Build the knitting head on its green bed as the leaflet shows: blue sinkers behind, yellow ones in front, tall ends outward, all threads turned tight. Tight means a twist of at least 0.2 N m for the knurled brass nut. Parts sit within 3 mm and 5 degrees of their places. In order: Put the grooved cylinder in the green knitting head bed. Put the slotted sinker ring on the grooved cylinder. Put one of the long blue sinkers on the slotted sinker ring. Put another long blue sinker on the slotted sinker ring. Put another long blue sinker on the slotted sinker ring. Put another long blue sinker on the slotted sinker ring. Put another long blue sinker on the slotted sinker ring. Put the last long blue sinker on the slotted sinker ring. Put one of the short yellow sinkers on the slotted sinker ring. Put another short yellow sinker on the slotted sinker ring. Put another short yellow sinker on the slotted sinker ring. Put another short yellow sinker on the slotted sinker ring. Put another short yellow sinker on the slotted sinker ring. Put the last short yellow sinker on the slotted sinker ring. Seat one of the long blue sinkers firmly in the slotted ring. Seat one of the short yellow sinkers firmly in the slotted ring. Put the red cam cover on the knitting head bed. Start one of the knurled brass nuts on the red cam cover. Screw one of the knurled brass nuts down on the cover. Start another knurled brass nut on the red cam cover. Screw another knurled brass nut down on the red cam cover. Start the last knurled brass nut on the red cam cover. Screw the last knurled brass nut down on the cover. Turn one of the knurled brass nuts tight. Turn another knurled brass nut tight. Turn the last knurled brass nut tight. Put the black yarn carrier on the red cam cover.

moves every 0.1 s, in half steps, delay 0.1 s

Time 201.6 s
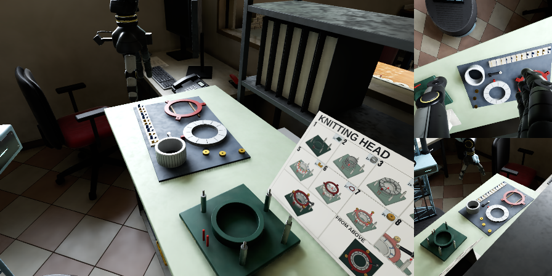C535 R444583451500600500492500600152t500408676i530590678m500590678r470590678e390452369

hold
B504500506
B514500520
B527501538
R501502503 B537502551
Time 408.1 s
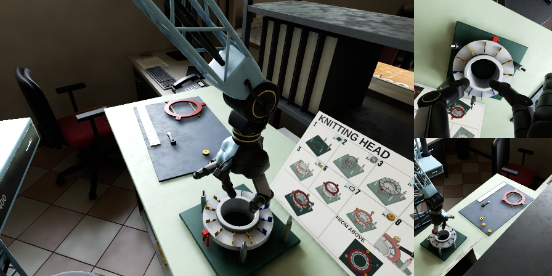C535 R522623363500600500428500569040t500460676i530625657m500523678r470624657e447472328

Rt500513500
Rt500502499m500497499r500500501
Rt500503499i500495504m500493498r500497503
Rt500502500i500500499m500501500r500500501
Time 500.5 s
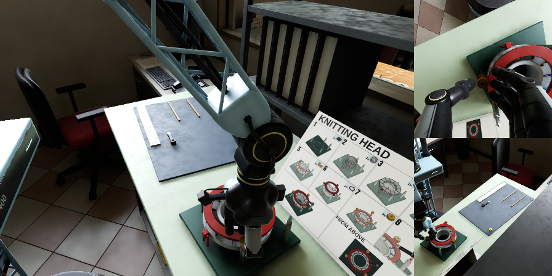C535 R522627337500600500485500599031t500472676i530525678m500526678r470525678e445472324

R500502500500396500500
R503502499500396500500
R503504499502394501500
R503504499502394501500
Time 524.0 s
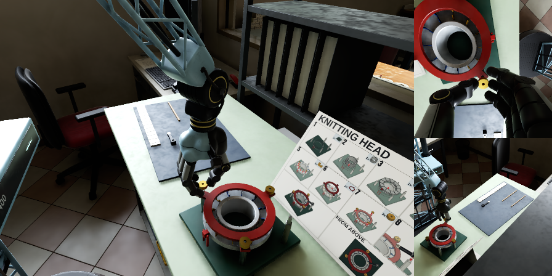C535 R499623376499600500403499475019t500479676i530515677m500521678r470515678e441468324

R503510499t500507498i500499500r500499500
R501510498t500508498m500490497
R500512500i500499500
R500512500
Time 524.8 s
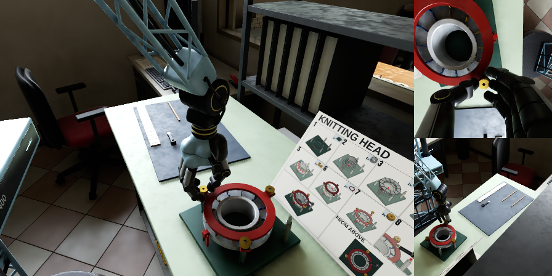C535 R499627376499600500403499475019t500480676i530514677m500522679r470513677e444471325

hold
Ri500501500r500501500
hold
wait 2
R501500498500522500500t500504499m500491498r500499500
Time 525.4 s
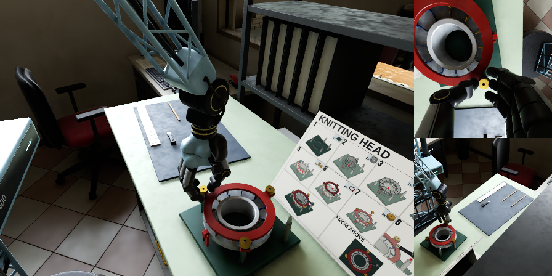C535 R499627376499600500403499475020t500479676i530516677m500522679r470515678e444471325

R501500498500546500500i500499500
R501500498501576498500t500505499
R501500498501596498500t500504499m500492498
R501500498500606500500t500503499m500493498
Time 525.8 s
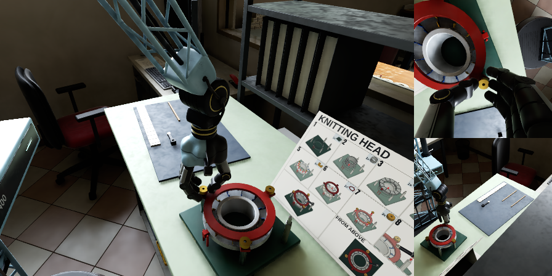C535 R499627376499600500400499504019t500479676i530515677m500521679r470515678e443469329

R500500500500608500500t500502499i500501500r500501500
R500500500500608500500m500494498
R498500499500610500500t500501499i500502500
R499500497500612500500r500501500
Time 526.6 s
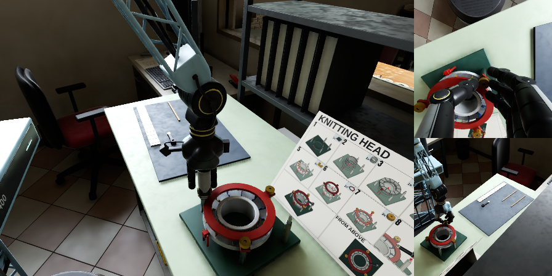C535 R499627376500600501503499600020t500479676i530516677m500522679r470516677e437463349

R499500502498612499500
R499500502498614499500t500505498m500491497
R499500502500612500500t500504498i500501500m500492497r500501500
R500500500500612500500t500503499i500501501m500493498
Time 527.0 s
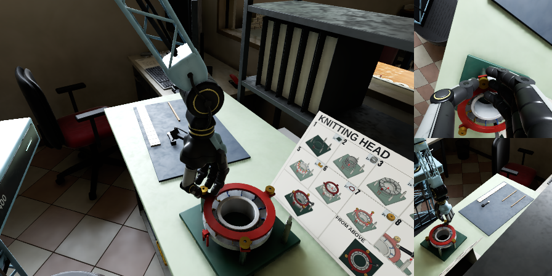C535 R498627376501600500574499567019t500479676i530514677m500522679r470513677e435462359

R500500500500612500500t500503499r500502501
R499500502500612500500t500505498m500491497r500501500
R500500500500612500500
R500500500499612502500t500504499m500493498
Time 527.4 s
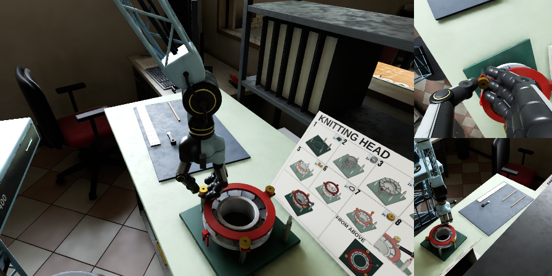C535 R498627376501600500600499494019t500479676i530515678m500521679r470515677e433462369

R499500502499612502500m500492498
R499500502498612499500t500505498m500491497r500499500
R500500500498612499500
R500500500500612500500m500493498
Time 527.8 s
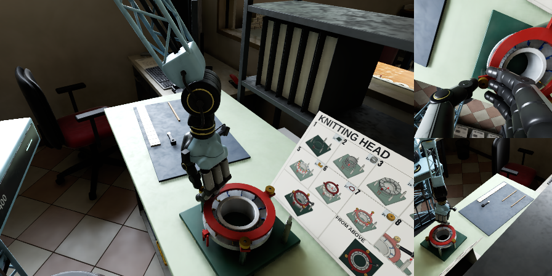C535 R499627377500600500565500424019t500479676i530515678m500521679r470515677e430464380

R502500501500610500500t500504499
R500500500500608500500
R502500501500608500500m500491497e489522562
R502500501500608500500t500505499m500492498
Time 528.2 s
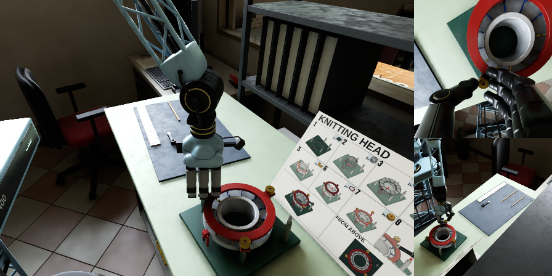C535 R499627377500600500492500400020t500479676i530515678m500521679r470514677e428467391

R500500500499606502500t500504499r500501501
R500500500499606502500m500493498
R501502498498606499500t500503499i500501500
R501500498498606499500t500502499m500494498r500501500
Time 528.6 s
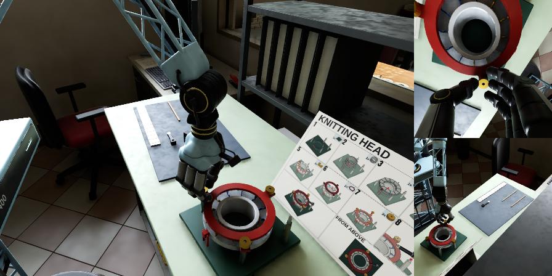C535 R499627376499600500426499433019t500479676i530515678m500521679r470515678e426472403

R500500500500602500500m500495498
R501502498500570500500t500502499i500501500r500502500
R500500500500530500500m500494498r500501500
Rt500503499m500492498
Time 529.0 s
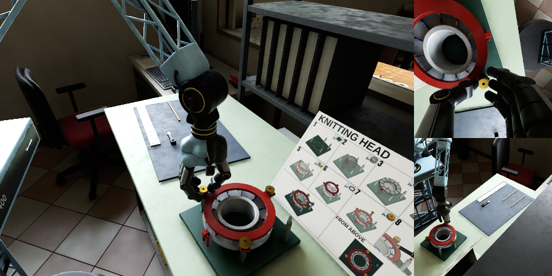C535 R499627376500600500400500494020t500478676i530516678m500522679r470515678e424477412

Rt500505498i500499499r500498499
R500500500500500500500i500498499
R500500500500498500500t500502499i500499500m500497499r500499500
R500500500500494500500t500499500i500501501m500501500r500501501
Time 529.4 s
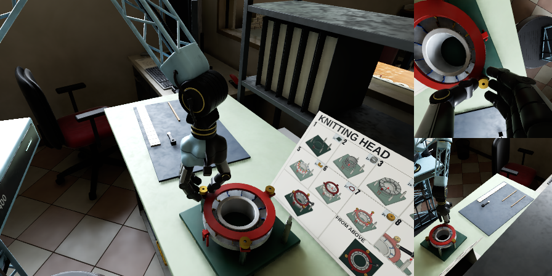C535 R499627376500600500400500496019t500479676i530515677m500521679r470515677e424477413

R500498500500474500500i500502501r500502501
R500496500500450500500t500499500i500502500m500501500r500503500
R500494500500424500500t500498500i500503500m500501500
R500496500500404500500t500497500i500504500m500503500r500504500
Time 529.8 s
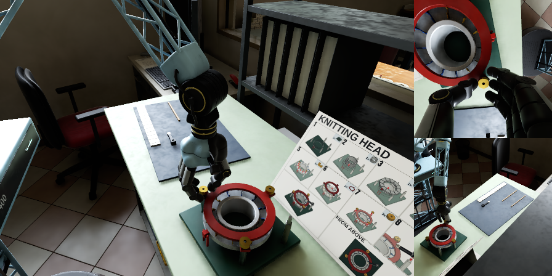C535 R499627376499600500404499472023t500477676i530517678m500523679r470517678e425476410

R499498502500396500500t500493500i500508500m500506499r500508500
R499498502500394500500t500495500m500504499
R499498502500394500500t500497500m500501499
R497498501502394501500m500498500
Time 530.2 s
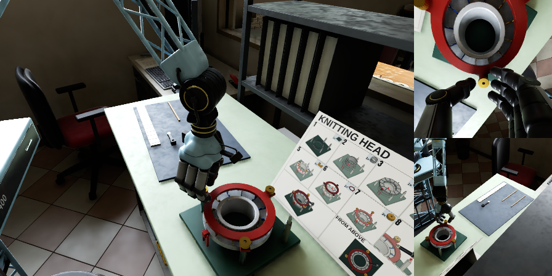C535 R499627377500600499448499415033t500472676i530524678m500528678r470524678e426470400

R498498499502394501500t500501500m500498500
R498500499500392500500
R498500499501390498500
R498500499500390500500
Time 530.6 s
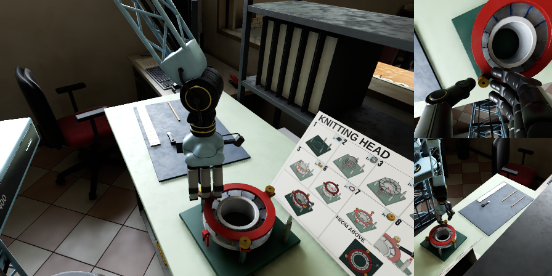C535 R499627377500600499521499402031t500472676i530525678m500526678r470525678e428466389

R499498497502390501500
R500498500502390501500
R498500499500390500500
R498500499500388500500
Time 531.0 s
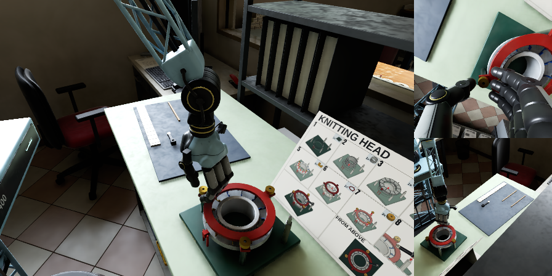C535 R499626377500600500584499446030t500472676i530525678m500526678r470525678e430463378

R498500499500388500500
R500498496502390501500
R500500496502390501500
R501500498500390500500
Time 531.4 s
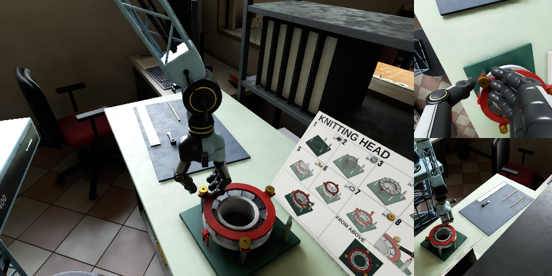C535 R498626376501600500597499522030t500472676i530525678m500526678r470525678e432462367

R501500498500390500500
R501500498500390500500
R502500496500390500500
R501500498500390500500
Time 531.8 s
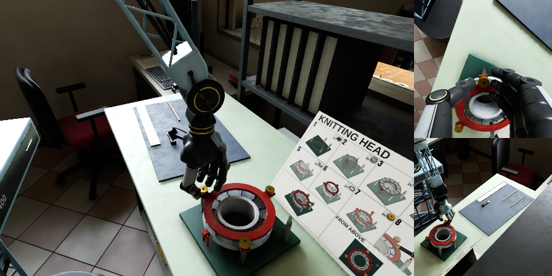C535 R498626376501600500553499585030t500472676i530525678m500526678r470525678e435462357

R502500501500388500500e513506455
R503500499502388501500
R503500499499390502500
R501500498500390500500
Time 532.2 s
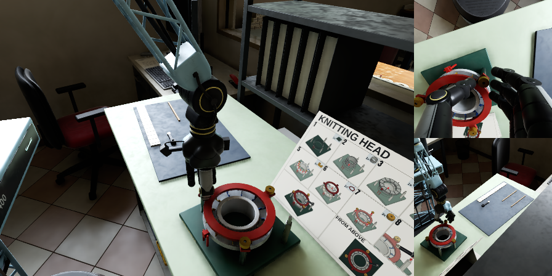C535 R499626376500600501476499597030t500472676i530525678m500526678r470525678e437463347

R501500503500390500500
R502502501500390500500
R502504501500390500500
R499504502500390500500
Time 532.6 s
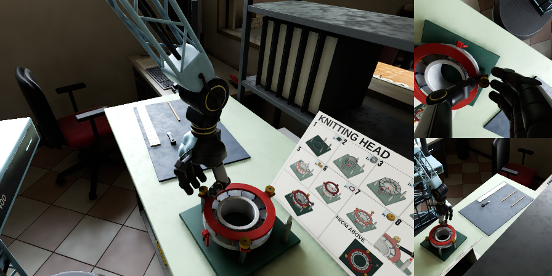C535 R499627376500600500414500552030t500472676i530525678m500526678r470525678e440465337

R499504502500390500500
R502504501500396500500
R502504501502432501500
R500500500
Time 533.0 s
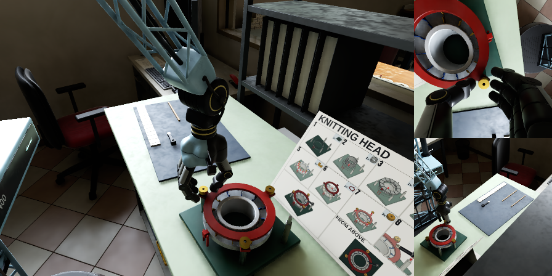C535 R499627376500600500402500480030t500472676i530525678m500526678r470525678e444470327

R499500502500496500500
hold
R500500500
R499498497500502500500t500502500i500499501m500497500
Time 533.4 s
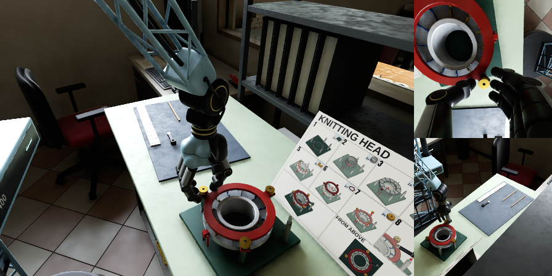C535 R499628377500600500403500474030t500472676i530525678m500526678r470525678e444471325

R498498499t500506500i500496501m500494500r500496501
hold
Rt500505500i500494500m500495500
Rt500501499i500499499m500498499r500499499
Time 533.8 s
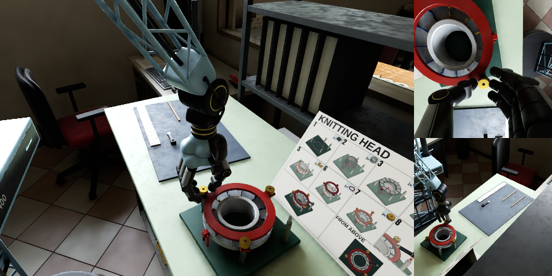C535 R499627376500600500403500475023t500477676i530522679m500523679r470522678e444470325

Rt500504498i500498499m500496498r500498499
Rt500509496i500497498m500494497r500496498
Rt500513495i500494498m500491497r500494498
R500500500500504500500t500515494i500493498m500489497r500493498
R500500500500528500500t500512496r500496499
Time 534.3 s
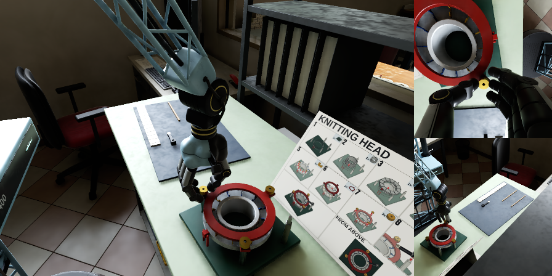C535 R499627376500600500403500475019t500480675i530518677m500522678r470518677e444470325

R498500499500556500500t500509497i500499500m500490497r500499500
R498500499500584500500
R498500499500602500500t500510497i500499500m500488497r500499500
R498500499500610500500t500509497i500499500
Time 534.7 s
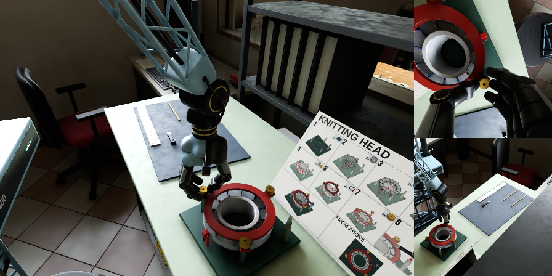C535 R499627376499600500400499510019t500481675i530514676m500523678r470515676e443469330

R498500499500612500500t500508497i500500501m500489497r500500501
R498500499500612500500t500506498i500501501m500491498r500502501
R497500501500612500500t500504499i500502501m500492498
R497500501500612500500t500503499i500503500m500493498r500503500
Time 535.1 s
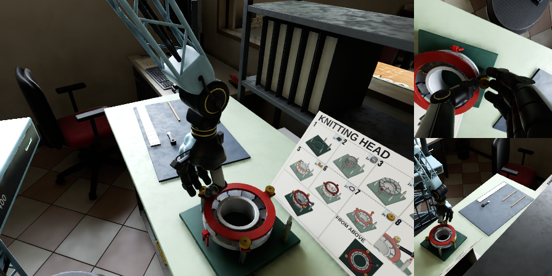C535 R499627376500600501437499578019t500481675i530514677m500523679r470515677e440465340

R497500501500610500500t500502499
R497500501500610500500t500502499i500503500m500494498r500503500
R500500500500612500500i500501501m500493498r500501501
R500500500500612500500t500506498i500499500m500491497r500499500
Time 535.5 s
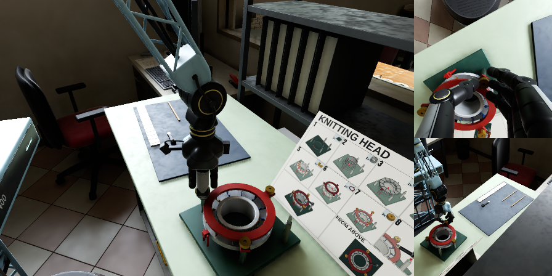C535 R499627376500600501511499599020t500480675i530517677m500523679r470518677e437463350

R499500502499612502500t500509497i500497499m500490497r500497499
R499500502499610502500r500497499
R499500502498610499500t500508497e486500560
R499500502498612499500t500507498m500491497
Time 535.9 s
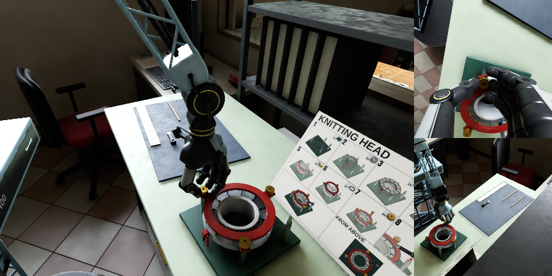C535 R498627376500600501579500562019t500480675i530515676m500522679r470516676e435462360

R501500503500612500500t500506498i500500501r500501500
R502500501500612500500i500501501
R502500501500610500500t500505499m500492498
R501500503500610500500r500501501
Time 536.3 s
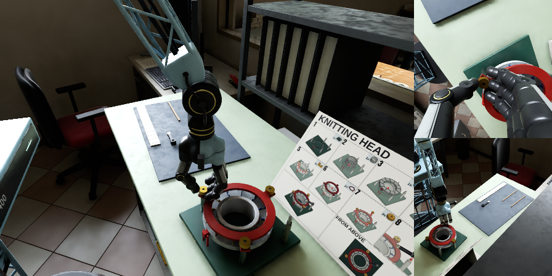C535 R498627376500600500599500487019t500480675i530515677m500522678r470516676e432463371

R502500501500610500500i500501500
R502500501500612500500t500504499m500493498r500501501
R502500501497612501500i500502500m500494498r500501500
R502500501497612501500t500502499m500495498r500502500
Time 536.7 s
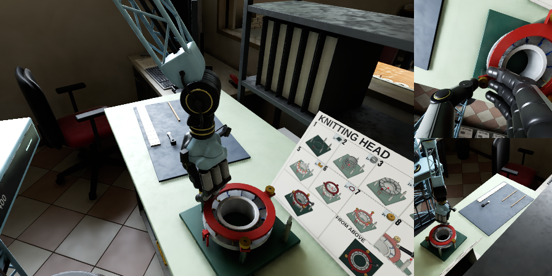C535 R499627377500600500560500420019t500479676i530516677m500522679r470517677e430464381

R502500501500610500500
R501502498500606500500
R501502498500606500500t500503499m500493498e488522560
R500500500497606501500t500506498i500499500m500493498r500498500
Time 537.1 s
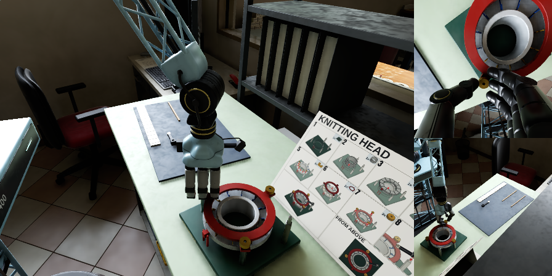C535 R499627377500600500487500401020t500479676i530517677m500522678r470519677e428467392

R500500500497606501500t500508497i500498499m500492497r500497499
R501500498500606500500
R501500498500606500500i500498500m500492498
R501500498500604500500i500499500
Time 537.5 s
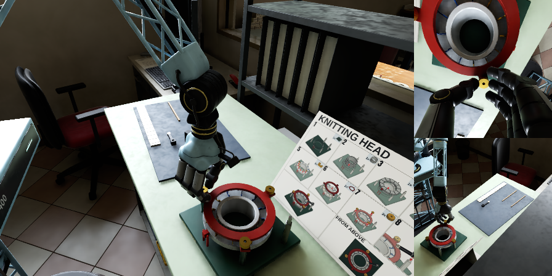C535 R499627377499600500422500437019t500480675i530516676m500522678r470517677e426472404

R501500498499594502500
R498500499500560500500t500506498m500491497
R498500499500524500500
Rt500505498
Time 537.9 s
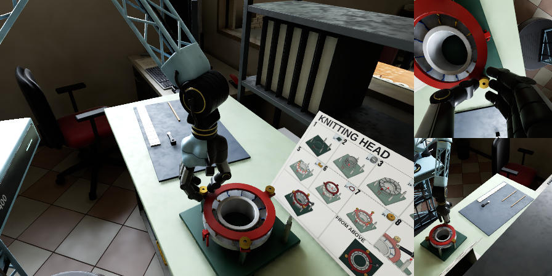C535 R499627376499600500400499495019t500480675i530515677m500522679r470516676e424478413

Rt500503499i500502501m500493498r500502501
R500500500i500501501m500495499r500501501
R500500500500498500500t500501500i500501500m500498500r500501500
R500500500500492500500t500501500i500499499m500501500r500499499
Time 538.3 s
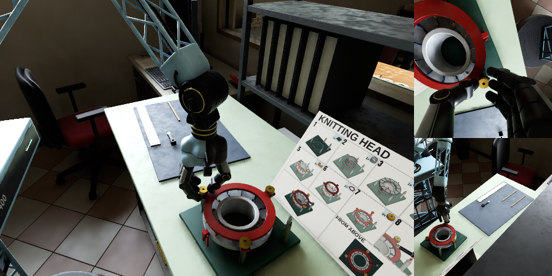C535 R499627376499600500400499496020t500479676i530516677m500522679r470518677e424478413

R500498500500468500500t500499500i500500499r500500499
R500496500500442500500i500501500m500501500r500501500
R500494500500418500500t500499499i500502500r500502500
R499494502500404500500t500497499i500504500m500503499r500504500
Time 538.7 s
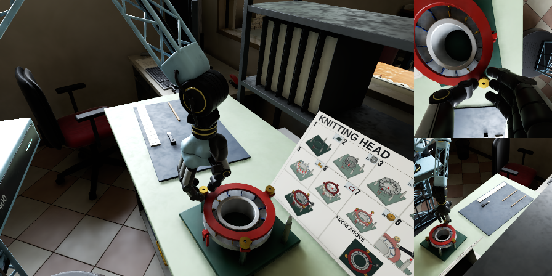C535 R499627376499600500405499469023t500478676i530516676m500524679r470517676e425476410

R499496502500396500500t500494500i500507501m500504499r500506501
R499498502501394498500i500507501m500503499
R500500500501394498500m500501500r500504502
R498500499500394500500i500504501m500499500r500503501
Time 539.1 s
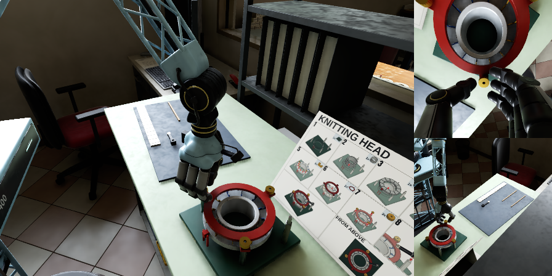C535 R499626377500600500451500413031t500473676i530522677m500527678r470523677e426470400

R497500501500394500500
R497498501500392500500
R498498499500390500500
R498500499500388500500
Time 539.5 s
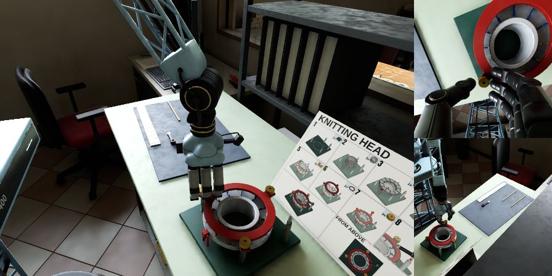C535 R499626377500600499525499403031t500472676i530525678m500526678r470525678e428466389

R498500499502390501500
R498498499502390501500
R499498497500390500500
R499500497500390500500
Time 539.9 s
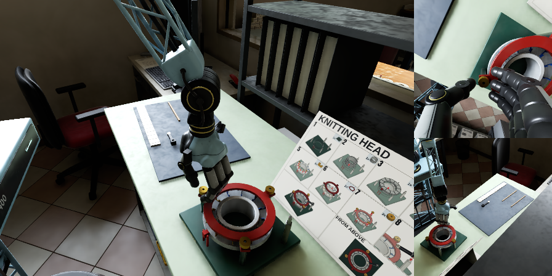C535 R498626377501600499591499459031t500472676i530525678m500526678r470525678e431463375

R499500497500390500500
R499500497502388501500
R501500498502388501500
R501500498500390500500
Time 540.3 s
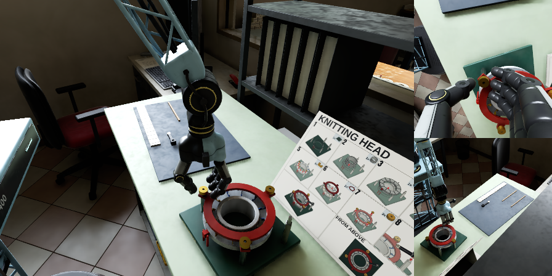C535 R498626376501600500596499527031t500472676i530525678m500526678r470525678e432462367

R501500498500390500500e509500457
R501500498500390500500
R501500498500390500500
R502500496500390500500
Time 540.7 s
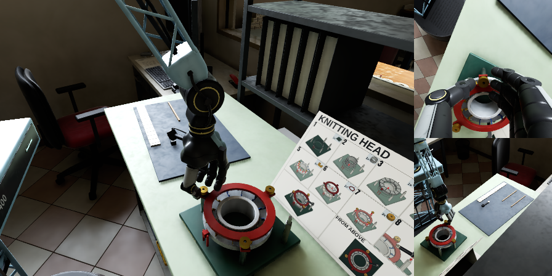C535 R499626376501600500549500587031t500472676i530525678m500526678r470525678e434462358

R501500498500390500500
R503500499502390501500
R502500501499388502500
R503500499500388500500
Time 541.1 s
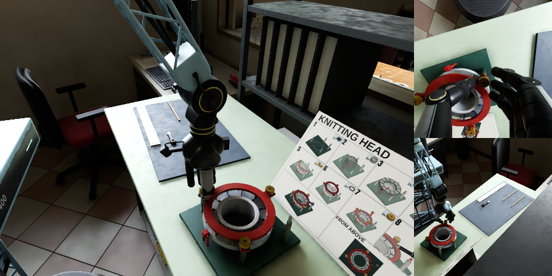C535 R499626376500600501473499596031t500472676i530525678m500526678r470525678e437463348

R502500501500390500500
R500502500500390500500
R500504500500390500500
R501504503500390500500
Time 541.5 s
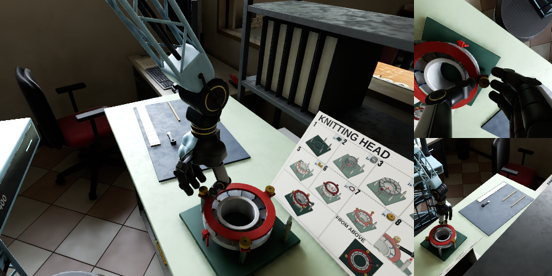C535 R499627376500600500412500548031t500472676i530525678m500526678r470525678e440465337

R501504503500390500500
R501504503500402500500
R500502500502442501500
R500500500500480500500
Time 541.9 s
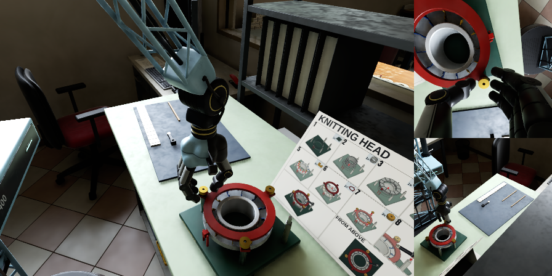C535 R499627376500600500402500478031t500472676i530525678m500526678r470525678e443470327

hold
hold
Rt500502500i500498500m500497500r500498500
Rt500504500i500495500m500495500r500495500
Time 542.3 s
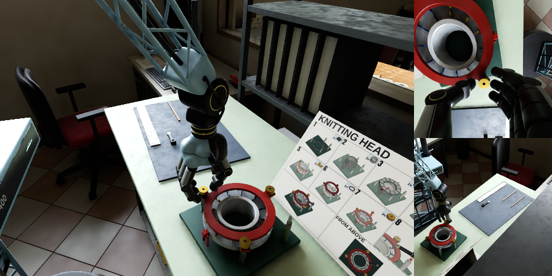C535 R499627376500600500403500475031t500472676i530525678m500526678r470525678e444470326

Rm500495500
Rt500504500i500495500m500499500r500495500
Rt500502500i500499500m500499500r500499500
Rt500506498i500497499m500495498r500497499
Rt500514495i500494498m500490497r500494498
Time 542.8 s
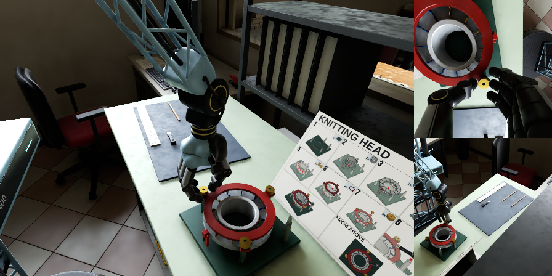C535 R499627376500600500403500475024t500477676i530520678m500524679r470520678e444470326

Rt500519492i500491497m500487496r500491497
Rt500515493m500489496
Rt500514495i500494498m500486496r500494498
R498500499500508500500t500511496i500498499m500486496r500498499
